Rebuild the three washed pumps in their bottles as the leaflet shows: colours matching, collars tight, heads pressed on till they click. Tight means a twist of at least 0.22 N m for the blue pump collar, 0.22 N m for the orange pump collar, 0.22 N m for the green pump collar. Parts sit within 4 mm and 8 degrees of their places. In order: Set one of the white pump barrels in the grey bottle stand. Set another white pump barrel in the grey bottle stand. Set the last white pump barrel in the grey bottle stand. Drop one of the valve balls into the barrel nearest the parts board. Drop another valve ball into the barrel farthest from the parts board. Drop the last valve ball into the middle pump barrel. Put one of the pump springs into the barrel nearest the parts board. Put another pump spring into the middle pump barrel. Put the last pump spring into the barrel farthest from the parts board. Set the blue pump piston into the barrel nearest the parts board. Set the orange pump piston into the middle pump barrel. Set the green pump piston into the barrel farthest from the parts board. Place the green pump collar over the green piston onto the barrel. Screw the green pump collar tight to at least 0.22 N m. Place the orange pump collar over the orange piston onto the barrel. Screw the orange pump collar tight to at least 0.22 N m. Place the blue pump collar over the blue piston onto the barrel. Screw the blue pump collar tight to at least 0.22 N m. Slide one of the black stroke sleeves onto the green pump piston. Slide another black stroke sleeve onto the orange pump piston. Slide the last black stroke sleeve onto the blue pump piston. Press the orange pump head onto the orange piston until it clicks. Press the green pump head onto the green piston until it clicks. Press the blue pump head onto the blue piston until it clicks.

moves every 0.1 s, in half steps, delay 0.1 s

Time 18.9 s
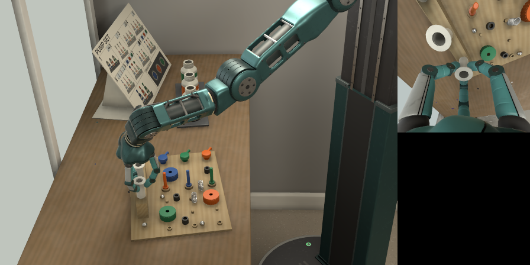C534 R443744556500600500560500420018t500483652i515509651m485509651e511677573

R504426508
R510418517
R525434546
R544456575500500497500
R553472594500502497500
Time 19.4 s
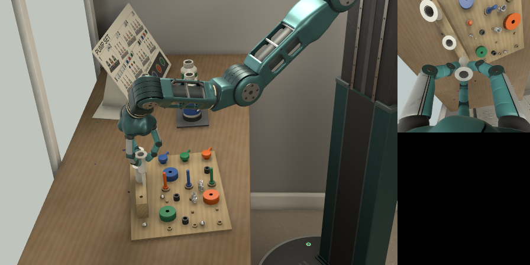C534 R446725563500600500560500420018t500483652i515509651m485509651e513683576

R549480599500502497500
R544484602
R538484603
R531484603501502498500
R527484605
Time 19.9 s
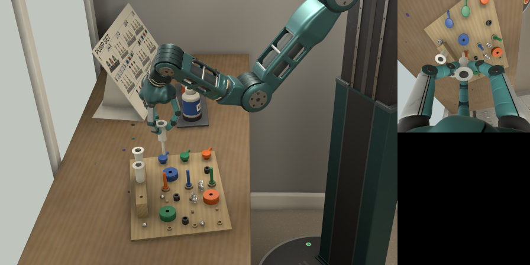C534 R459719593501600499559499419018t500483652i515509651m485509651e522699594

R523482607
R521482605502502501500
R521482605
R523482604
R523480604503502500500
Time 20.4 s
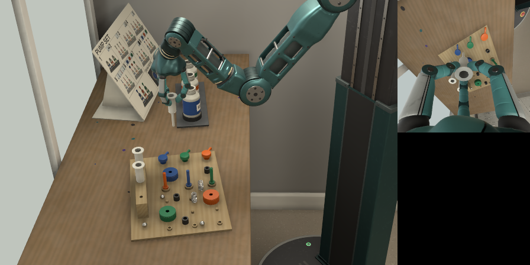C534 R465714620500600499558499419018t500483652i515509651m485509651e523701605

R521480605
R521480605500502500500
R521480605
R521480605500504500500
R524480605
